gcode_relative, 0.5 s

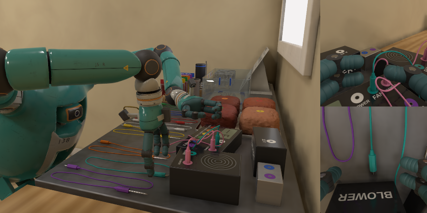R 579 -218 49, 7 6 -100, -9 99 6, 75, tips 0 -51 146, 12 41 143, -12 41 143. L 681 -56 127, 68 -73 -3, -74 -68 -3, 22, tips 0 20 130, 12 -19 131, -12 -19 131. Base. Camera 803 -780 346, -34 90 -26, 94 35 -1

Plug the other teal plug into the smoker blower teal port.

T1 G91 G1 X0.6 Y1.7 Z-7.8 A0.0 B0.0 C0.0 S38.9
T1 M100 (thumb) 0.0 15.9 -15.2
T1 M100 (index) 0.0 -14.1 -7.0
T1 M100 (middle) 0.0 -14.1 -7.0
T2 G91 G1 X0.0 Y0.0 Z0.0 A0.0 B0.0 C0.0 S22.1
